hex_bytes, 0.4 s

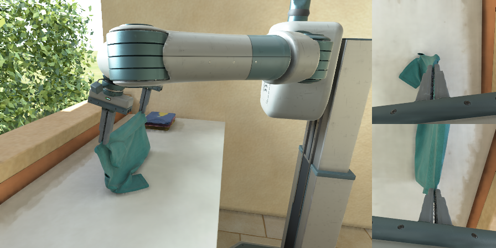R -198 325 1157, -24 97 4, -96 -24 17, 4. L -263 324 777, -24 97 4, -96 -24 17, 4. Base. Camera 1339, 1 32 95, 100 -3 0

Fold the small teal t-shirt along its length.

7F78B9996789801805F898098AF98C786805802F83800800800
